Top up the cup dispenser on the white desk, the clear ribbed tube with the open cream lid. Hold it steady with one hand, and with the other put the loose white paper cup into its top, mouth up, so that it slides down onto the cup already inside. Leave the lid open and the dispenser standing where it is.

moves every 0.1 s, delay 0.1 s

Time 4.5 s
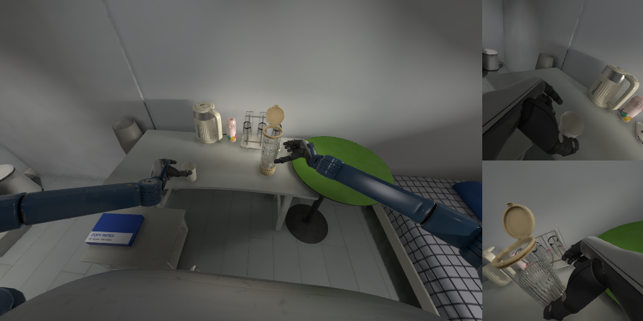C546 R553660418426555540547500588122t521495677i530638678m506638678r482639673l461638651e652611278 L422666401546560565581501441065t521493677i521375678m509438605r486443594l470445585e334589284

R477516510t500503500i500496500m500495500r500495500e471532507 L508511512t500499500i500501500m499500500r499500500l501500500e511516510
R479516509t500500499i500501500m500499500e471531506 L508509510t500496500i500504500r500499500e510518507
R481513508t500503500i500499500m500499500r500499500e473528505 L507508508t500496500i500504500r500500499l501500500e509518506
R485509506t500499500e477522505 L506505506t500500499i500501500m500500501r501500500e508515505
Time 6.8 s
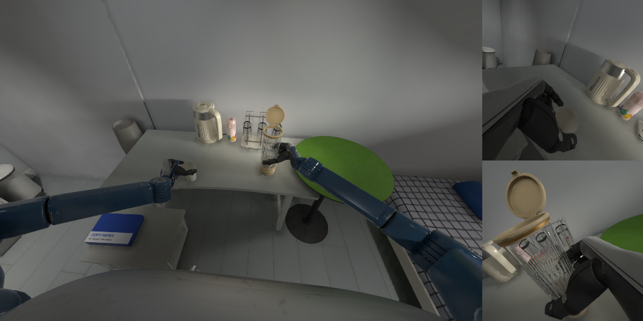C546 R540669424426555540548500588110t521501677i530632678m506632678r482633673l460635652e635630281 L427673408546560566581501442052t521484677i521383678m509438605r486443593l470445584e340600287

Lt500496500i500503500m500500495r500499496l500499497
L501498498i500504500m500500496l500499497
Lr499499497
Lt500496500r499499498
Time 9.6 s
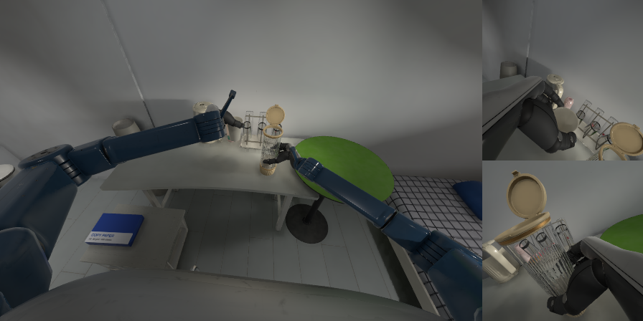C546 R540669423426555540548500588086t521511677i530618678m506619678r482615673l461617655e635630281 L493606417556560557570501429045t522480676i522389678m509438597r486442586l469443578e372592328

L552476506500503500500e545495527
L552478506501503500500e546494525
L551481506501503500500t500495500e546494522
L549486506e545494519
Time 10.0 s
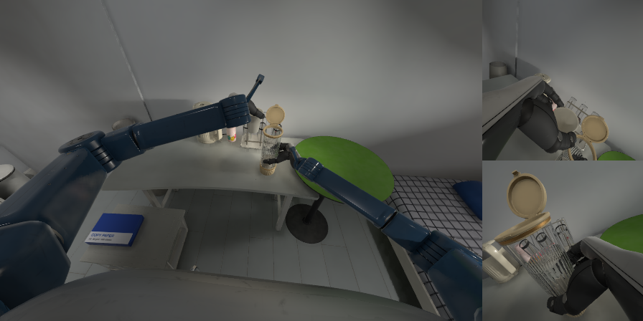C546 R540669423426554540548500588086t522511677i530618678m506619678r482615673l461617655e635630281 L515596420559560554567501426045t522480676i522389678m509438597r486442586l469443578e391589339

L544492506501501499500e541498514
L538498505501501499500e536501510
L528504503t500497500i500502500m500500501e528504506
L518507502t500498500m500500502r500500501l501500501e520505503
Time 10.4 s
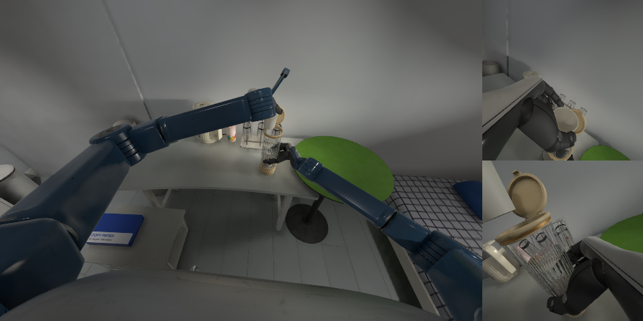C546 R539669423426554540547500588086t522511677i530618678m506619678r482615673l461617655e634630281 L533594422560560553566501425044t522479677i522389678m509438597r486442586l469443578e408587346

L508505500i500501500m500500503r500500502l501500502
Lt500499500m500500503r500500503
L498499499i500501500m500500503l501500502
Lr500501502
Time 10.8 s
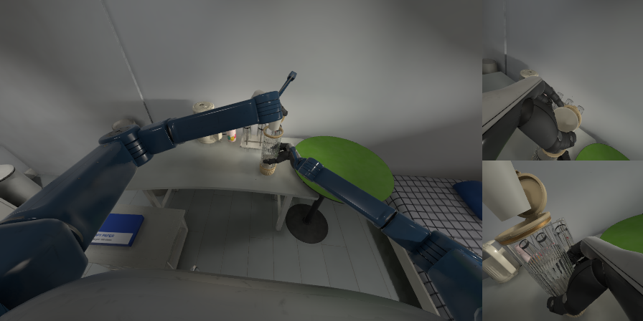C546 R540669423426554540547500588086t522511677i530618678m506619678r482615673l461617655e634630281 L537596423560559554566501425045t522479677i521388678m509438600r486442589l470444580e413588346

Lt500498500
Lt500497500i500503500
L498499499m500500499r500500499
L497499499t500497500m500500498r500499498l500500499
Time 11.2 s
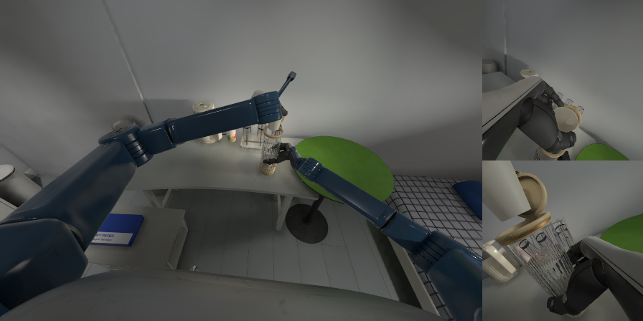C546 R540669423426554540547500588086t522511677i530618678m506619678r482615673l461617655e634630281 L536596423560559554566501425044t522479677i521388678m509438601r486443590l470444581e413589346

hold
Lt500498500i500502500r500500499
Lm500500501r500500501
Li500501500m500500502l501500501
L499503499r500500502
L500511499t500499500m500500502l500501502
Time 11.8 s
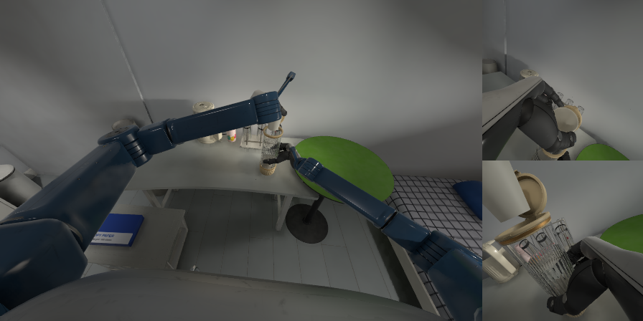C546 R539669423426554540547500588086t522511677i530618678m506619678r482615673l461617655e634630281 L536596423560559554566501425044t521479677i521388678m509438601r486442589l470444581e413589346

L501520499
L501525499m500500502r500500501e502511497
L500527498
L499527498t500497500i500502500m499500500
